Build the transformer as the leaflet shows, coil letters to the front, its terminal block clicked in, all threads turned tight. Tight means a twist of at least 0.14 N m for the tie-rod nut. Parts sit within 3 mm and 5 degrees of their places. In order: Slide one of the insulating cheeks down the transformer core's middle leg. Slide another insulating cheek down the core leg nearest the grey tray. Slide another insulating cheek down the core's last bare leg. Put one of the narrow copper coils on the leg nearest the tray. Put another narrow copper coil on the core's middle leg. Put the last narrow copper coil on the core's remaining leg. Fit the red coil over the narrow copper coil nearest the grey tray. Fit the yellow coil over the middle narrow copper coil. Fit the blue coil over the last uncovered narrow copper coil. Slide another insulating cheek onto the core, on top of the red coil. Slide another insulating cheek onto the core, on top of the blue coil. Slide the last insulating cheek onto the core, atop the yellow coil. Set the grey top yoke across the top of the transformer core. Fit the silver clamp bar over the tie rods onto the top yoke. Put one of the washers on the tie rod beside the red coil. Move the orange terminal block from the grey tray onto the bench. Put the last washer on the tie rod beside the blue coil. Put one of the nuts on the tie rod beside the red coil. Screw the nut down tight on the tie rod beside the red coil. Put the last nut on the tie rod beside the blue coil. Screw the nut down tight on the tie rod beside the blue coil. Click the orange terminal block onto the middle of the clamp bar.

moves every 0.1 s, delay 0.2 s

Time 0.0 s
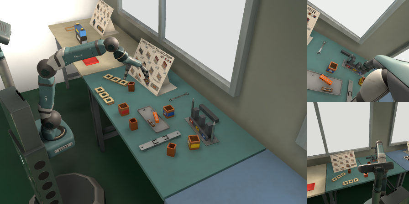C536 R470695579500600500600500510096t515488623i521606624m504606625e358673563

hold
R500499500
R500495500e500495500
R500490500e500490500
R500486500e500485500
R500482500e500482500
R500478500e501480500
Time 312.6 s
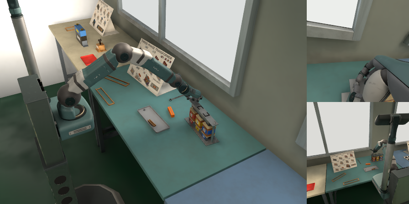C536 R556748597506591542598503479002t517534607i518558608m507544565e457647556

R499502499505505499500t504519488i504481487m500500499
hold
Rt504520487i504480486
hold
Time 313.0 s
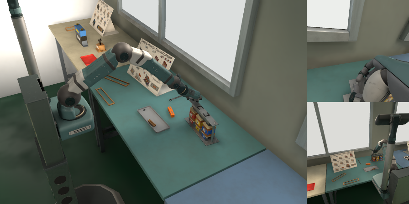C536 R556748597511587548596503473002t517534607i519558608m507544564e457647555

Rt503516491i503484490
Rt501506497i501494497
Rt500499500i500501500
Rt500496500i499503500
Rt500494500i499505500
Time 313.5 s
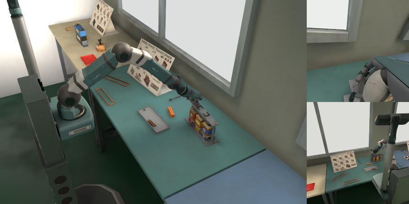C536 R556748597511587548596503472002t517534607i519558608m507544564e457647555

Rt500494501i499508500m500499505
Rt500498500i499505499m500499507
Rm500499507
Rm499500505
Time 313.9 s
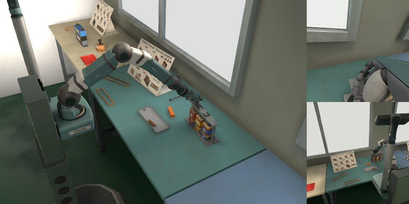C536 R556748597511587548596504472011t517528607i518564608m507543567e457647555

Rt501501500i500499500m499501503
Rm500501502
hold
Rm500500501
R500500500499499500500
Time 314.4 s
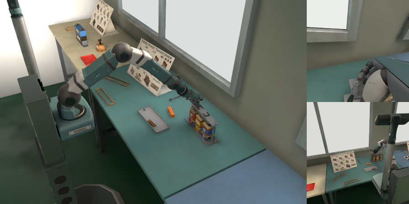C536 R556748597511587548596504472010t518529607i517565608m506544573e457647555

R500499501490490502500
R501499501481480504500
R502499502478475503500
R502498502478473501500
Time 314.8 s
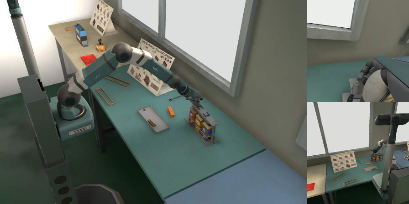C536 R556748596505592540598503482009t518529607i518565608m506543574e457647556

R501498502480473498500
R501499502481472496500
R501499502481472495500
R501500501482472493500
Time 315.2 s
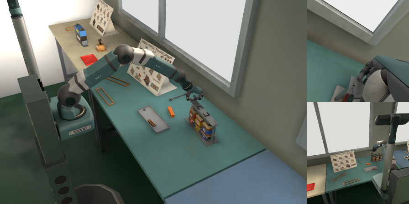C536 R556748596495600508598503521009t518529607i518565608m506543574e459650557

R500500501483472491500
R499500501483472489500
R500500501484473487500
R500500501486477486500
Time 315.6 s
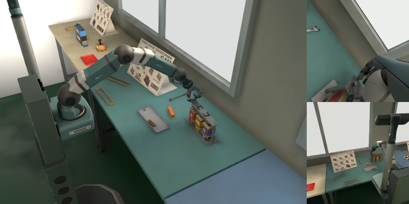C536 R557748595510598482581503559009t518529607i518565608m506543574e459651559

R500500500491486491500
hold
hold
hold
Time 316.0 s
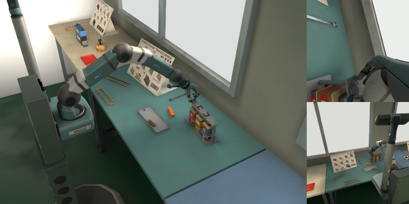C536 R558748595531590471562504578009t518529607i518565608m506543574e457649559

R500500500500500500500
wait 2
R497500501498496497500
R495500503496493494500t500505500i501495500
R496500502497495496500
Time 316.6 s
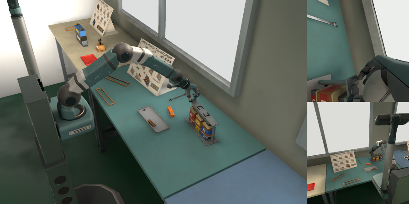C536 R558748595531590471562504578009t518529607i518565608m506543574e457649559

R499500501i501495500
Ri500495500
Rt500498500i500495500
Ri500500499
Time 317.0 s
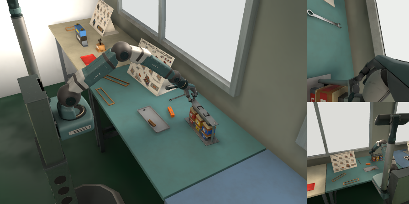C536 R557748596538588470557504582003t518533607i519560608m506543574e456648560

Rt501506496i502493495m500500499
Rt501516491i503486490m500500497
Rt502520487i504481487
Rt502519488m500500497
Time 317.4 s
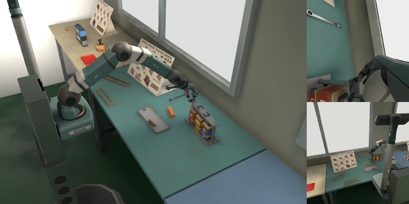C536 R557748596538588470557504582003t518533606i519558607m506543574e456648560

Rt502521488i504480487m500500497
Rt502521487m500500497
Rm500500497
R500500499501501500500i505479485m500500497
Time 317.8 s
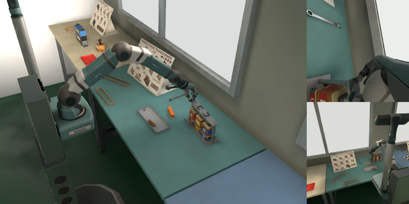C536 R557748596538588470557504582001t518534607i518558608m506544569e456648560

R501500499503505504500
R501500499505509507500m500500497
R501500499505508506500
R501500499504506504500
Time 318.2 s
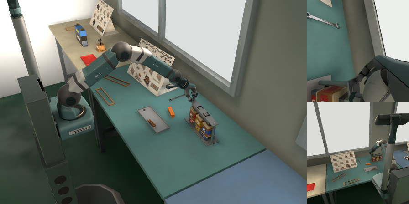C536 R557748596531591471562504578001t517534607i518558608m506544566e457649560

R501500499503505503500t504521486m500501498
R501501498503505503500
R501501498503505503500
R501501498503505503500
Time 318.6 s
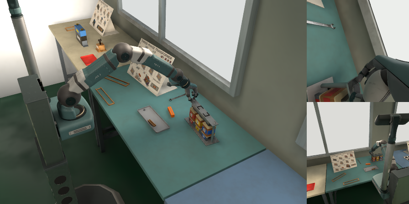C536 R557748596524593473568504574001t516534607i518557608m506544563e457649560

R500501498503505503500
R500501498503505503500
R500501498503505502500
R500501498503505502500
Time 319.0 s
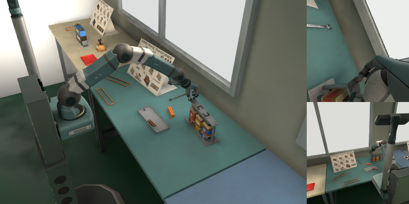C536 R556748596517596476573504568002t516534607i519557608m506545563e458650559

R501501498503505502500
R500501498503505502500
R500501498503505502500
R500501498503505503500
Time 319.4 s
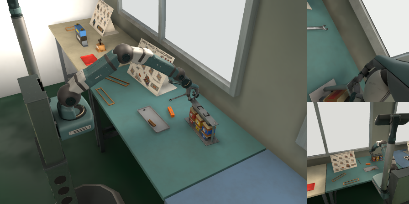C536 R556748596513597479577503564002t516534607i519557608m506545563e458650559

R500501498503505503500
R500501498503505502500
R500501498503505502500
R500501498503505502500
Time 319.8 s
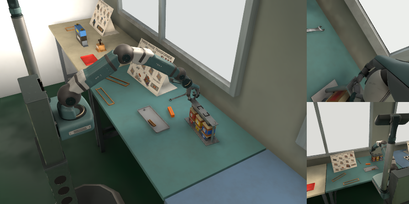C536 R556748596508598482581504558002t516534607i519557608m506545563e459651559

R500501498503505502500
R500501498503505501500
R500501498503505501500t506522484i504480486
R500501498503506502500
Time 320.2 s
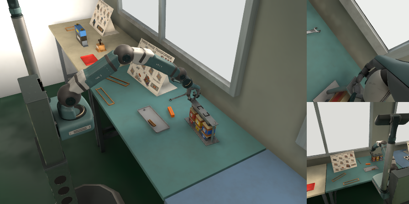C536 R556748596505599485585504553002t515534607i519557608m506545563e459651559

R500501498503506502500
R500501498503505501500
R500501498503505501500
R500502498503505502500
